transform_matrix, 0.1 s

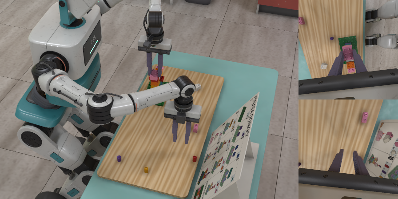R 557 -222 75, 0 0 -100, 100 0 0, 33. L 389 53 155, 0 0 -100, -100 -1 0, 30. Base. Camera 733 -1436 1348, -18 73 -66, 97 24 0
right matrix: 0.004 1.000 -0.001 0.557 1.000 -0.004 -0.005 -0.222 -0.005 -0.001 -1.000 0.075; gripper: 0.033
left matrix: 0.006 -1.000 0.001 0.389 -1.000 -0.006 0.001 0.053 -0.001 -0.001 -1.000 0.155; gripper: 0.030
base: 0.000 0.000 0.000

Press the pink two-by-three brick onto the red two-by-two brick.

right matrix: 0.004 1.000 -0.002 0.557 1.000 -0.004 -0.005 -0.222 -0.005 -0.002 -1.000 0.075
left matrix: 0.005 -1.000 0.000 0.388 -1.000 -0.005 0.001 0.054 -0.001 0.000 -1.000 0.145; gripper: 0.020
